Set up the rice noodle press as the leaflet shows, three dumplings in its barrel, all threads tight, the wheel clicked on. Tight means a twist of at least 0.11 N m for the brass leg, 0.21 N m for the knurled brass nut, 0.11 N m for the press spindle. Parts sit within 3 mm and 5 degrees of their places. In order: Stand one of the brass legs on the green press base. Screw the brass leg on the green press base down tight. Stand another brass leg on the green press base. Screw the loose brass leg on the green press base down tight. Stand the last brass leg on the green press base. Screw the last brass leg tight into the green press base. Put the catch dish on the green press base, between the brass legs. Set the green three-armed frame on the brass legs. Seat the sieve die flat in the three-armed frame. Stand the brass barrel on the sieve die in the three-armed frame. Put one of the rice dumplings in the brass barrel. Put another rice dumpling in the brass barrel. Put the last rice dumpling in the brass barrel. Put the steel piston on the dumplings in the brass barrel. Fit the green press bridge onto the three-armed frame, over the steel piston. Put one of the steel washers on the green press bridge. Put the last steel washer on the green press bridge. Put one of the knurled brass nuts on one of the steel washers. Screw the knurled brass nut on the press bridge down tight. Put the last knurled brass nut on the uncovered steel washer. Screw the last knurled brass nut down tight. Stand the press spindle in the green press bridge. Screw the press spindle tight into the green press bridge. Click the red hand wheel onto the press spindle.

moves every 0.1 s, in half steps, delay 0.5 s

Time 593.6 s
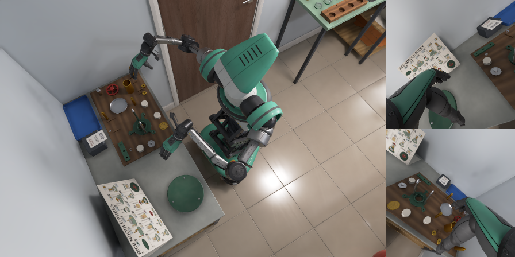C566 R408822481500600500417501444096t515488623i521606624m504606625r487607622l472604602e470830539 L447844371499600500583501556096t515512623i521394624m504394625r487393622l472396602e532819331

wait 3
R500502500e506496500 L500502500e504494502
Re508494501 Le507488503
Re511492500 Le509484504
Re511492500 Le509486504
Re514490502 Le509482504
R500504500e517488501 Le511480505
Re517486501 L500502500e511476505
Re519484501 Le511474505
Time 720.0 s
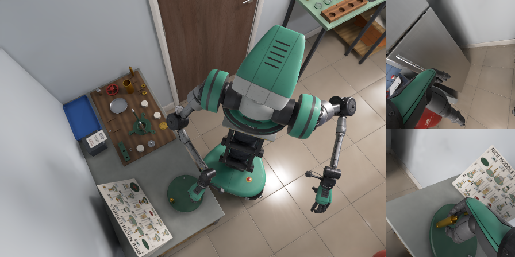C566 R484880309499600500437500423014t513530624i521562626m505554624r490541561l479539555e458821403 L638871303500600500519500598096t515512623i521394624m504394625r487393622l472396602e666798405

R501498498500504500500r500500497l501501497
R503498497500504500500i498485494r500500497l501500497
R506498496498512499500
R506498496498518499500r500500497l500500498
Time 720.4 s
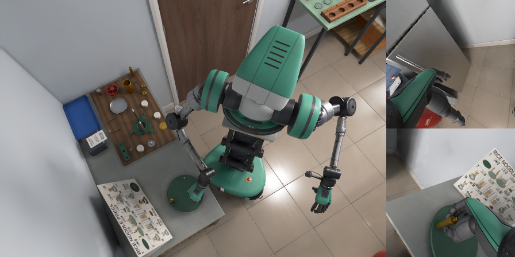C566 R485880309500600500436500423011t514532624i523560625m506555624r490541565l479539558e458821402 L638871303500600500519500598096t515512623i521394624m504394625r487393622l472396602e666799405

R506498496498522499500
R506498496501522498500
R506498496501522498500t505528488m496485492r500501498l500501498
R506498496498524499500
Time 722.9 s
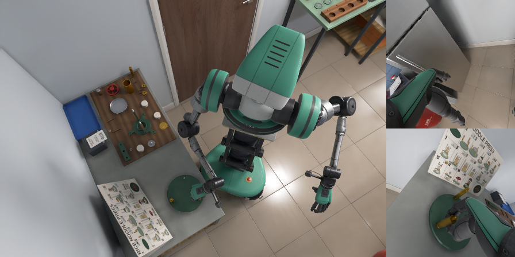C566 R485881310500600501402500480004t511536623i523560625m506550622r490542556l478542551e475829392 L638871303500600500519500598096t515512623i521394624m504394625r487393622l472396602e666799405

R500496489498464499500t513520492i498485494m500499500
R500498489498472499500t504507498i499495498
R500498489498486499500t499500500i500499500m500501500
R502498490500494500500t498499500i500501500m500503500
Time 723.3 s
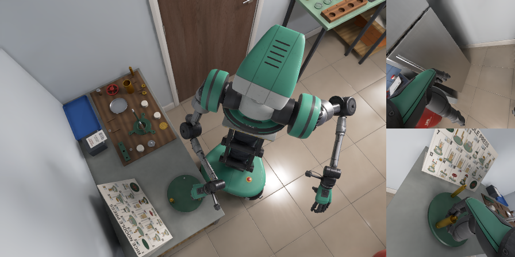C566 R485881310500600501401500488004t510536622i523560625m506550622r490542556l478542551e476829391 L638871303500600500519500598096t515512623i521394624m504394625r487393622l472396602e666799405

R502498490500496500500i500501500
Rt500499500i500502500m500504501
R501496492498498499500t501495500i500505500m501511502r500499501l500499501
Rt504492501i500507500m501519504r500497503l500500503
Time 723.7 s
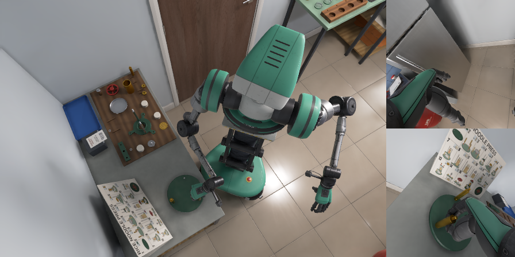C566 R485881310500600500405500470006t511535623i523561625m506549622r490542556l478542551e472828395 L638871303500600499519501598096t515512623i521394624m504394625r487393622l472396602e666798405

Rt504494501i500504500m501521504r500498506l500499504
Rt504498501i501500500l501498506
R500492500m500502501r500500503
R499480502m500497500r500500502l500499502
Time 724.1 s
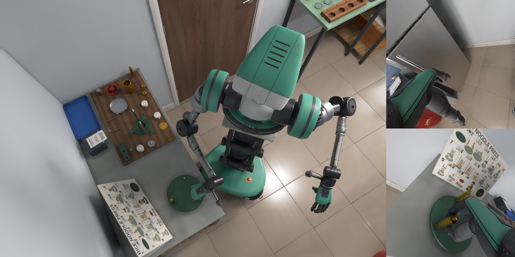C566 R485881310500600501405500468009t510533623i523563625m506550621r490542556l478542551e471828395 L638871303500600500519500598096t515512623i521394624m504394625r487393622l472396602e666799405

R499464502m500496500r500500502l500500502
R498450499t500499500i500501500m500499500r500500502e486490492
R489440500t500495500i500505500m500503500r500500502
R476436505r500500502
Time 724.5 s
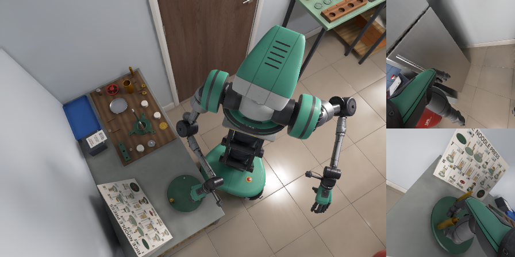C566 R485880308500600500406500467028t514526624i524568625m507571625r490540562l478540556e471828394 L639871302500600500519500598096t515512623i521394624m504394625r487393622l472396602e666799405

R459438511500498500500l501499501
R439442516
R421450523500498500500
R409454527502496501500
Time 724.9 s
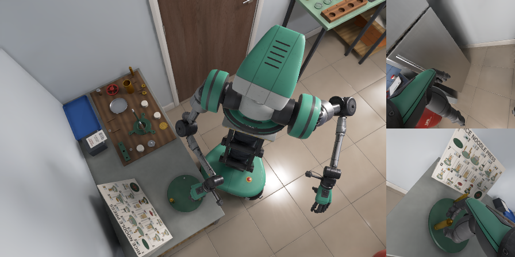C566 R485871309500600500406500467026t515527624i524567625m507568626r490540564l478540559e468826394 L638871303500600500519500598096t515512623i521394624m504394625r487393622l472396602e666799405

R404456527e442460545
R402456527500496500500
R409458525
R421464523500498500500
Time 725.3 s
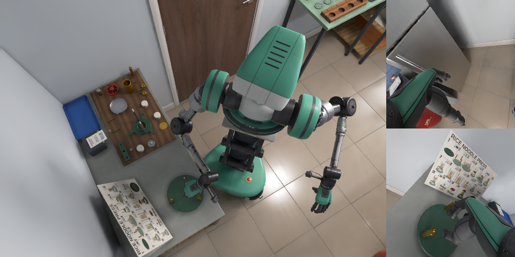C566 R474858311500600500406500466034t515522624i524572625m507571626r490540566l479539560e460822399 L638871303500600500519500598096t515512623i521394624m504394625r487393622l472396602e666799405

R438470518
R453478513500498500500
R474488506
R490496502
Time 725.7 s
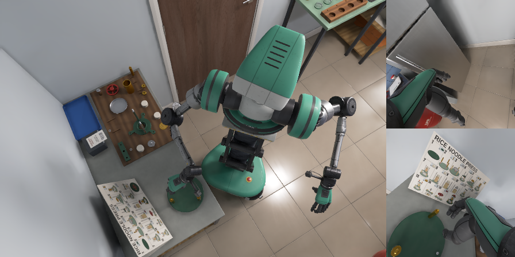C566 R453849317499600500407499463034t515522624i524572625m507571626r490540566l479539560e449813409 L638871303500600500519500598096t515512623i521394624m504394625r487393622l472396602e666798405

hold
hold
hold
Re510514498
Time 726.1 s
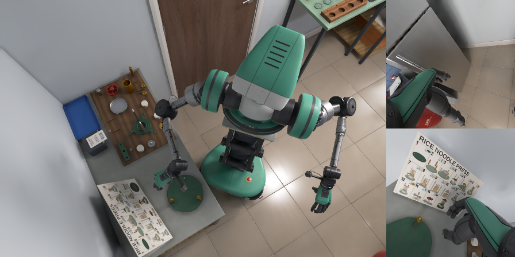C566 R441843321500600500408500462034t515522624i524572625m507571626r490540566l479539560e444808414 L638871303500600500519500598096t515512623i521394624m504394625r487393622l472396602e666798405

R501498498e530538495
R503500499e548554494
Re555556493
Re558554490
Re562552487
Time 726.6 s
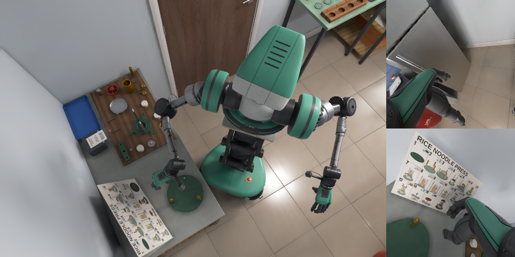C566 R440843321499600500408499462034t515522624i524572625m507571626r490540566l479539560e445809414 L638871303500600500519500598096t515512623i521394624m504394625r487393622l472396602e666799405

R501500498e566548482
Re567544480
Re549528486
hold
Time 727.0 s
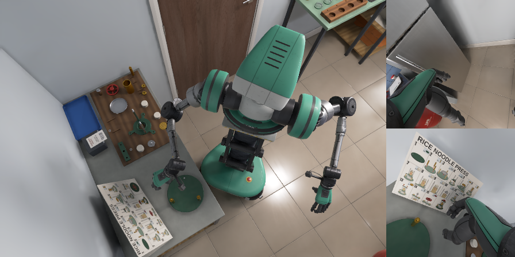C566 R440843321500600500408500462034t515522624i524572625m507571626r490540566l479539560e456821412 L638871303500600500519500598096t515512623i521394624m504394625r487393622l472396602e666798405

hold
hold
hold
B499498498
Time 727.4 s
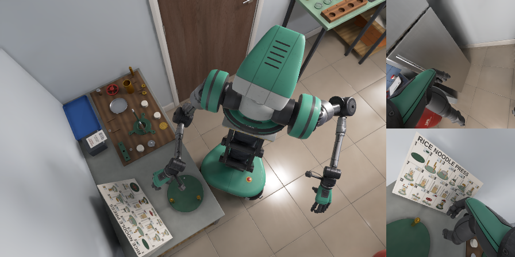C566 R440843321500600500407500462034t515522624i524572625m507571626r490540566l479539560e469830409 L638871303500600500519500598096t515512623i521394624m504394625r487393622l472396602e666799405

B497494494
B494490489
B491486484
B489482479
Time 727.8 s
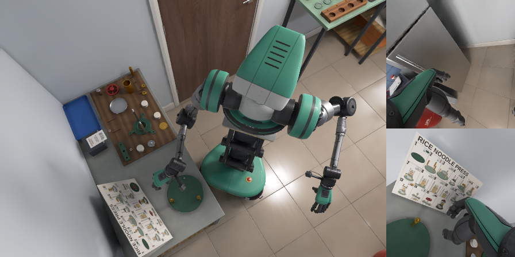C566 R440843321500600500407500462034t515522624i524572625m507571626r490540566l479539560e470830409 L638871303500600500519500598096t515512623i521394624m504394625r487393622l472396602e666798405

B487477475
B484474470
B482471466
B481468463
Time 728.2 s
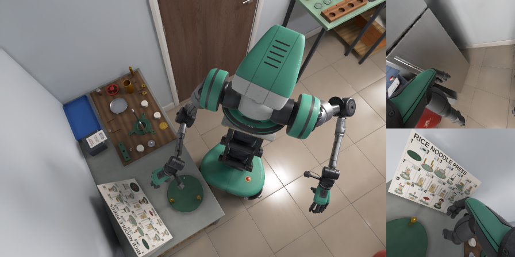C566 R437843326500600500406500465034t515522624i524572625m507571626r490540566l479539560e467830415 L634871303500600500522500598096t515512623i521394624m504394625r487393622l472396602e663798405

B479465460
B477463457
B475461455
B475460454
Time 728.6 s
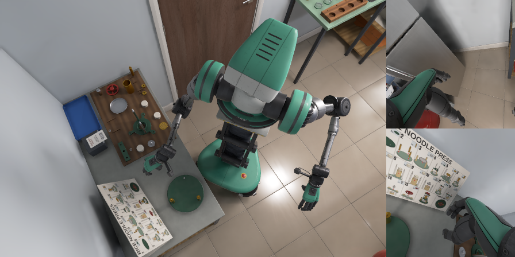C566 R423843346500600500404500472034t515522624i524572625m507571626r490540566l479539560e461830433 L619871307500600500530500595096t515512623i521394624m504394625r487393622l472396602e655798406

B474459453
B474458452
B474458451
B474458452
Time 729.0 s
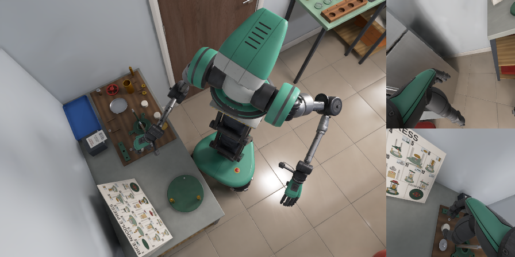C566 R407843378500600500401500485034t515522624i524572625m507571626r490540566l479539560e456830460 L596871314500600500541500591096t515512623i521394624m504394625r487393622l472396602e644798408

B474459453
B475461455
B477463457
B478464459
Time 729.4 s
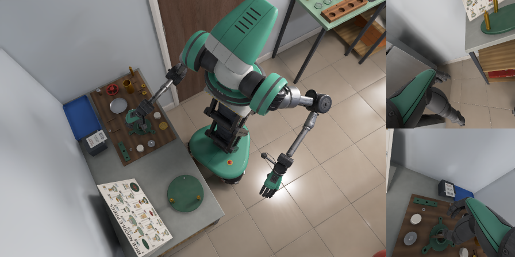C566 R394843417500600500400500499034t515522624i524572625m507571626r490540566l479539560e453830492 L571871327500600500554500584096t515512623i521394624m504394625r487393622l472396602e633798413

B480467462
B481470465
B483473469
B486476473
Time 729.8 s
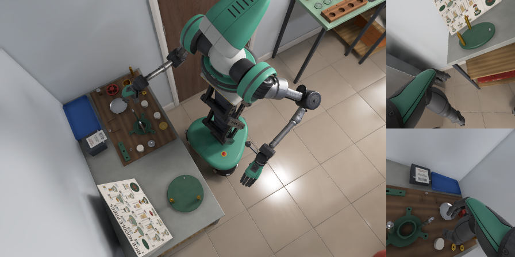C566 R386843457500600500401500513034t515522624i524572625m507571626r490540566l479539560e456830522 L549871343500600500565500576096t515512623i521394624m504394625r487393622l472396602e622798419

B489480477
B491484482
B493488487
B496493492
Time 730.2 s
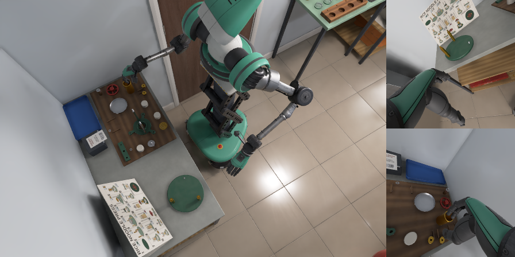C566 R384844489500600500403500524034t515522624i524572625m507571626r490540566l479539560e460830545 L533871357500600500574500568096t515512623i521394624m504394625r487393622l472396602e615798424

hold
hold
hold
hold
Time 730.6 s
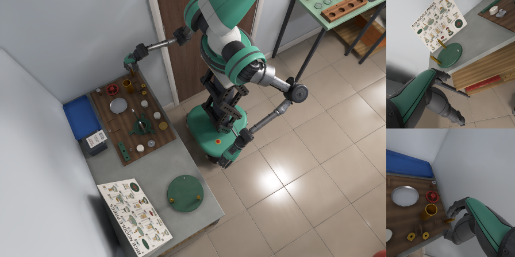C566 R384843507500600500405500530034t515522624i524572625m507571626r490540566l479539560e464830556 L525871366500600499578500563096t515512623i521394624m504394625r487393622l472396602e611799427

hold
hold
R494508508
R487518516
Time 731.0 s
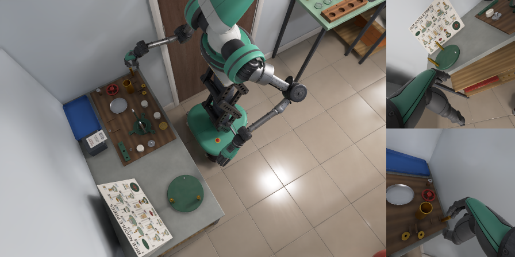C566 R385843510500600500405500531034t515522624i524572625m507571626r490540566l479539560e464830557 L524871367500600500578500562096t515512623i521394624m504394625r487393622l472396602e611798428

R480528528500498500500
R473538539
R467546547504498500500
R463552552510498498500
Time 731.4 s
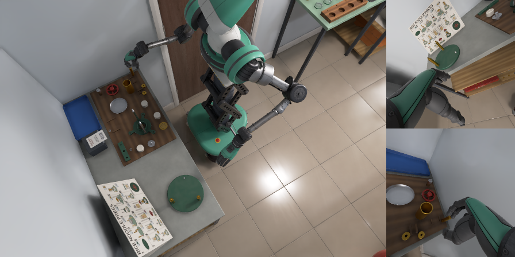C566 R384844510500600500405500531034t515522624i524572625m507571626r490540566l479539560e464830558 L524871368500600500578500562096t515512623i521394624m504394625r487393622l472396602e611798428

R463552552513498495500
R466550546517498496500
R470542535519498497500
R478534528517498496500
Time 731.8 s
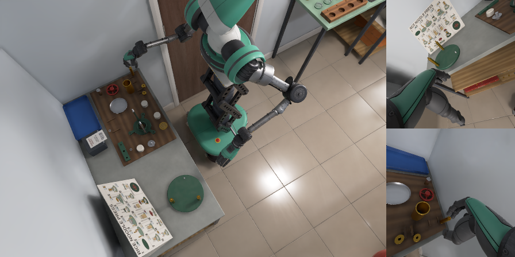C566 R379851517500600501405500530034t515522624i524572625m507571626r490540566l479539560e465829562 L524871367500600500578500562096t515512623i521394624m504394625r487393622l472396602e611798428

R485524520512500496500
R491518511510500498500
R495510507
hold
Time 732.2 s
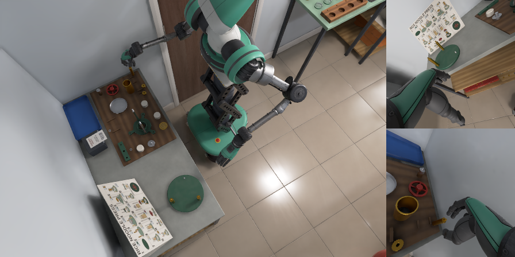C566 R372862527504599512404500529034t515522624i524572625m507571626r490540566l479539560e463827563 L524871367500600500578500562096t515512623i521394624m504394625r487393622l472396602e611798428

hold
hold
hold
hold
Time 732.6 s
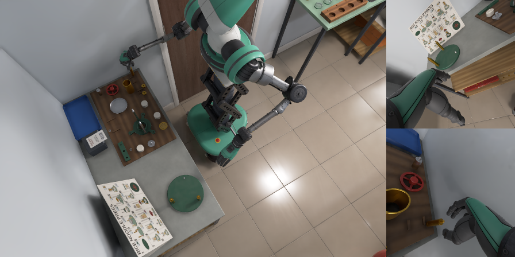C566 R369867531506598520404500528034t515522624i524572625m507571626r490540566l479539560e460827562 L524871367500600500578500562096t515512623i521394624m504394625r487393622l472396602e611798428

hold
R500510500
R501520498
R501534498
R500544500
R500548500
R500546500t500504500i500497500m500497500
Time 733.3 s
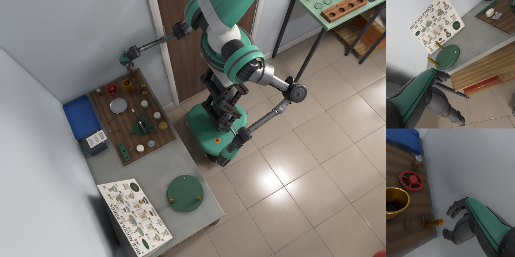C566 R368867531506598520404500528034t515522624i524572625m507571626r490540566l479539560e461827562 L524871367500600500578500562096t515512623i521394624m504394625r487393622l472396602e611798428

R500538500t501504500i499498500m499498500
R500526500t501509498i499495499m499495498r500501498l500501498
R501512498t500502500i500499500m500498500r500501500l500500499
Rt500506499i500496499m500496499r500500499l500500499
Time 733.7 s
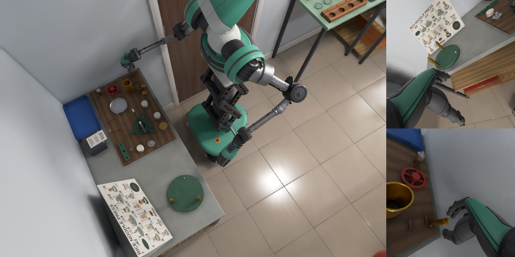C566 R368876531506598520404500528034t515522624i524572625m507571626r490540566l479539560e462828561 L524871367500600500578500562096t515512623i521394624m504394625r487393622l472396602e611798428

Rt500497501i500500501m500501501r500500501l500500501
Rt500503500i500498500m500498500l501500500
Rt501507498i500496499m500496499r500500498l500501498
Rt501515496i499492498m500492497r500500497
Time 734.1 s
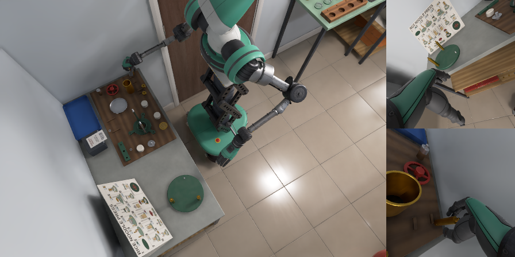C566 R368883531506598520404500528025t515528624i523568625m506567625r490540565l479539559e462828559 L524871367500600500578500562096t515512623i521394624m504394625r487393622l472396602e611798428

Rt501514496i499492498m500492497l500500497
Rr500500497l501500498
Ri499493498m500494498r500500497l501501498
Rl501501498
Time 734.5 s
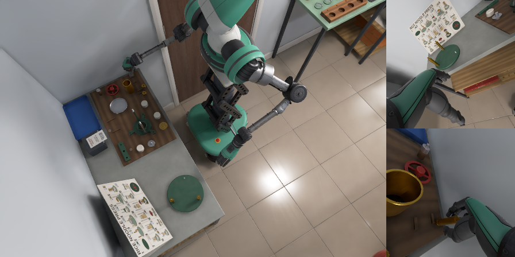C566 R368883531506598520404500528020t515531624i524566625m506565625r490540565l479539559e462828559 L524871367500600500578500562096t515512623i521394624m504394625r487393622l472396602e611798428

Rt501511496m500494498r500500497l500500498
Rt501512496l500500498
hold
Ri499493498r500501498l500501498
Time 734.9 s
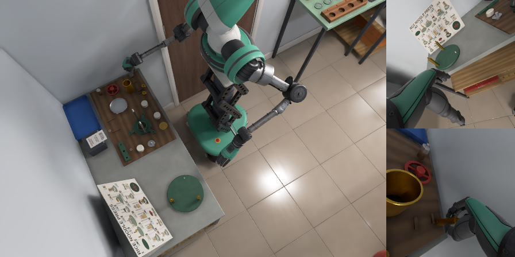C566 R368883531506598520404500528013t516535623i523563625m506563624r490540561l479540555e462828559 L524871367500600500578500562096t515512623i521394624m504394625r487393622l472396602e611798428

hold
hold
Rr499501499l500501499
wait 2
R500488500r500502499
R501478498500498500500e497494512
R506468490500494500500
R517462481500490500500
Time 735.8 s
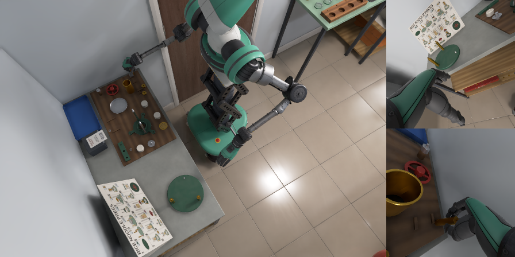C566 R368883531506598520404500528013t516535623i523563625m507562624r490542557l478542551e462828559 L524871367500600500578500562096t515512623i521394624m504394625r487393622l472396602e611798428

R529458467500482500500
R538460455500476500500
R546470446498470499500
R551478439498466499500
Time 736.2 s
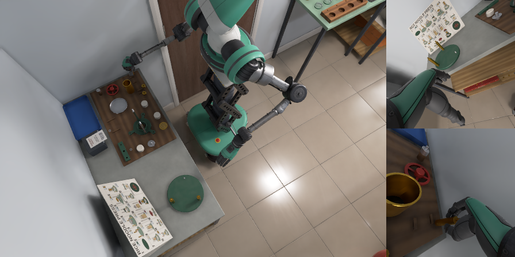C566 R369879530505598520403500526013t516535623i523563625m507562624r490543556l478542551e462828561 L524871367500600500578500562096t515512623i521394624m504394625r487393622l472396602e611798428

R555486436501464498500
R555490436501464498500
R555496436500464500500
R555498436498462499500e507498514
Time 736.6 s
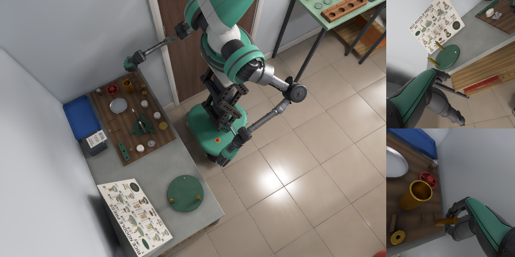C566 R377871521501598520400500509013t516535623i523563625m507562624r490543556l478542551e466828565 L524871367500600500578500562096t515512623i521394624m504394625r487393622l472396602e611798427

R555498436498462499500e504496512
R554500438500464500500
R554500438500464500500
R554500438499464497500
